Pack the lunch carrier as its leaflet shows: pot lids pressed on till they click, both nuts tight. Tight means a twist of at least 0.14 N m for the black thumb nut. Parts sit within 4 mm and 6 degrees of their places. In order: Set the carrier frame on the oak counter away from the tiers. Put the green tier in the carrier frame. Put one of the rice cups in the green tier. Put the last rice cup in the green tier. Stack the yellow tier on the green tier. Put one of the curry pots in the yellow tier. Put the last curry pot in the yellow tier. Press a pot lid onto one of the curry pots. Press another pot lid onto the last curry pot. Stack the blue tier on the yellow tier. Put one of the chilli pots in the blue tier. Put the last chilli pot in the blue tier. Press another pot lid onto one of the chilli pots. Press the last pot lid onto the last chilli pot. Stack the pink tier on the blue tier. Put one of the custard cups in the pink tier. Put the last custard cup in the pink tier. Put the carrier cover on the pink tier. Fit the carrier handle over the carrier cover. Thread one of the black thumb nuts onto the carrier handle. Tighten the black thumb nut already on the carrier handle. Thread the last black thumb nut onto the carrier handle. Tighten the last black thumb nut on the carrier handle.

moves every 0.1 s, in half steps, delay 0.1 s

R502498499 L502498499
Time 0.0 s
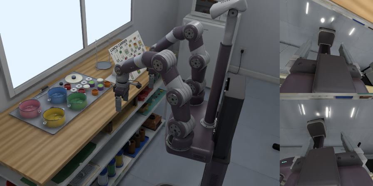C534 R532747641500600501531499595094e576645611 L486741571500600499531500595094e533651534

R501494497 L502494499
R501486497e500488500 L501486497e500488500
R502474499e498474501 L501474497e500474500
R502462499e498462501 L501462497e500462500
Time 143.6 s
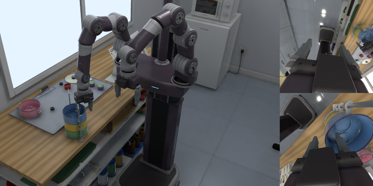C534 R432760581498600499414498449060e448636597 L494700529501600500414500551094e542609567

R502478501
R503458503501500498500
R500442516
R495438535501500498500
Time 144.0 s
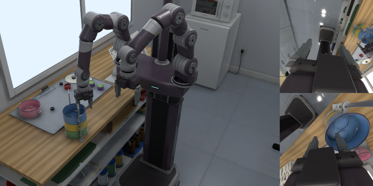C534 R432754581499600499414499449060e450633599 L494700529501600500414500551094e542609567

R486446568
R476460600502502499500
R473482618
R471500620502502499500
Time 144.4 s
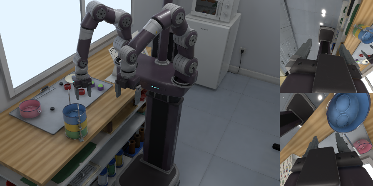C534 R428744597500600499414499450060e452623611 L495700529501600501414500551094e542609567

R471520620
R473538618502502501500
R474548615
R473550613502502501500
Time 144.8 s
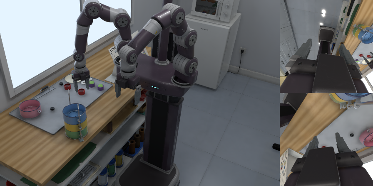C534 R422750622501600499413500451060e445625625 L494700529501600500414500551094e542609567

R474550615
R474552615505502503500
R474552615
R475550613502502501500
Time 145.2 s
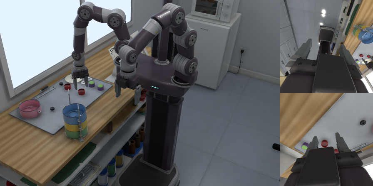C534 R416761646501600499412500452060e435635641 L494700529501600500414500551094e542609567

R478544606502502501500
R481540595502502501500
R484534577
R486526560
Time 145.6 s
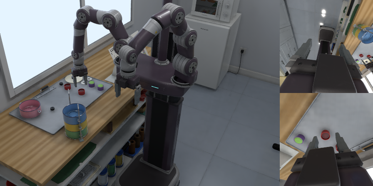C534 R412771667501600499412500453060e430645658 L494700529501600500414500551094e542609567

R493518541
R497510526
hold
hold
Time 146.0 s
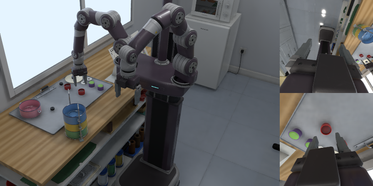C534 R410775675500600499412500453060e430650664 L494700529501600500414500551094e542609567

R500498500
hold
R502502501
R502514499
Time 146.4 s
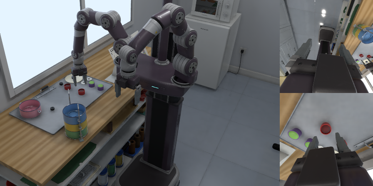C534 R410775675500600500412500453060e430651664 L494700529501600500414500551094e542609567

R502526499501502502500
R502540499
R502548499
R502544499
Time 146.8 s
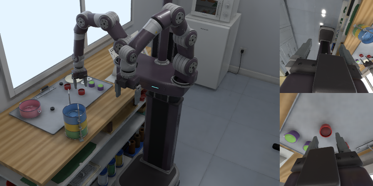C534 R410782675500600500411500454060e428656665 L494700529501600500414500551094e542609567

R504534499
R504524499
R502514499
hold
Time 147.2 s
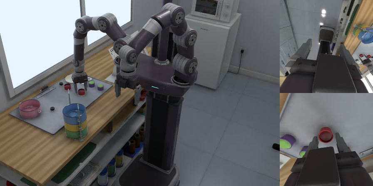C534 R410789675500600500411500454060e426663666 L494700529501600500414500551094e542609567

hold
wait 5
R502498499500500500479
hold
hold
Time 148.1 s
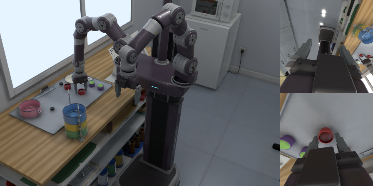C534 R410789675499600500411500454058e426664666 L494700529501600500414500551094e542609567

hold
R502488499
R504468499500500500493
R503442497500500500504
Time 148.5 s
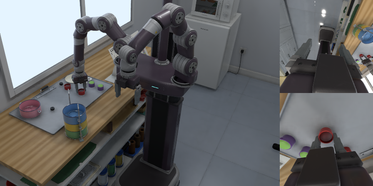C534 R410789675499600500411500454045e426663666 L494700529501600500414500551094e542609567

R503422495
R512416478499500498500
R527420447
R535430418499502498500
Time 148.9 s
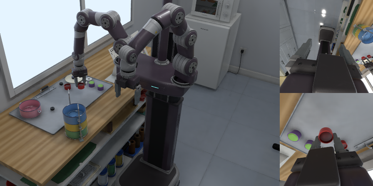C534 R411774673499600500411500454045e430650663 L494700529501600500414501551094e542609567

R542442399
R546448390
R548450389498502499500
R548450389
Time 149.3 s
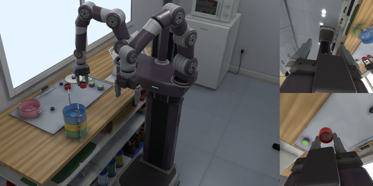C534 R418761653499600501411500455045e436636648 L494700529501600500414501551094e542609567

R548450389498502499500
R548448389
R548448389498502499500
R543454386
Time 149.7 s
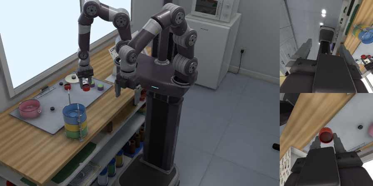C534 R427750629499600501410500456045e445625630 L494700529501600500414501551094e541609567

R531460381498502499500e552478440
R515470375497502497500e534492443
R496484373497502497500e510508439
R477498380e491520438
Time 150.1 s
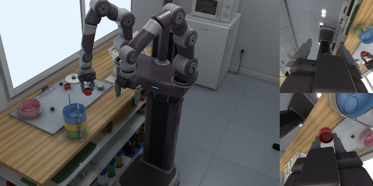C534 R433742601499600502409500458045e456620613 L495700529501600500414500551094e542610567

R464510392496502499500
R461514411
R464514431498502501500
R474510453498502501500
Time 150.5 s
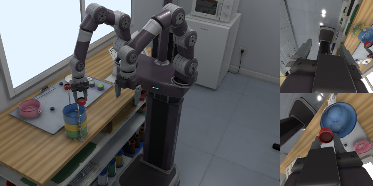C534 R426744582500600501409501459045e452625605 L494700528501600500414500551094e542610567

R483506469
R491502484
hold
hold
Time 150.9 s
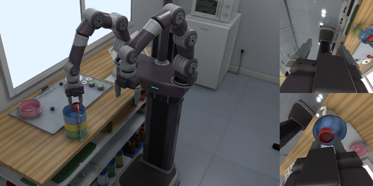C534 R421746574500600501408501460045e449629600 L494700529501600500414500551094e542610567

hold
R502500485
R501508473
R501526475
